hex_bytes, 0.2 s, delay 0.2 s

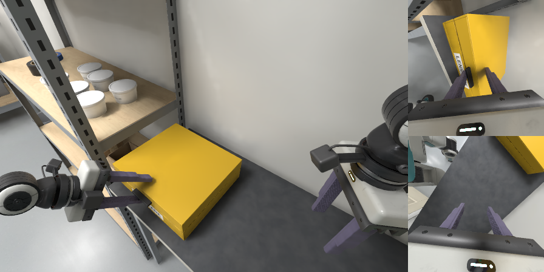R 236 382 172, 0 100 0, 13 0 99, 69. L -171 470 315, 64 63 45, 41 -77 49, 56. Base. Head 3 41. Camera 553, 0 66 75, 100 0 0

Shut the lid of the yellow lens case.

80080080080080080075D8057E68148137F47EF902800800800800800
